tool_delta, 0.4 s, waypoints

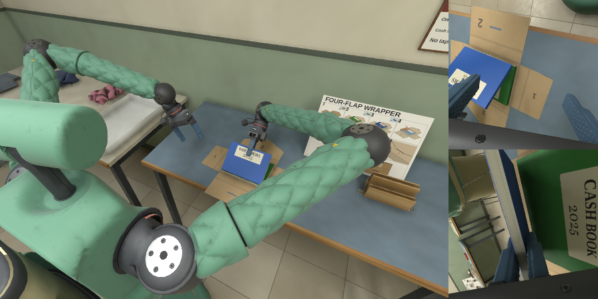R 84 732 719, -38 64 -66, 32 77 56, 11. L -166 630 726, 41 88 -23, -77 47 44, 110. Base. Camera 830, -3 70 72, 100 4 0

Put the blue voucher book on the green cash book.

R500503503500499499518 L500500500500500500500 B500500500
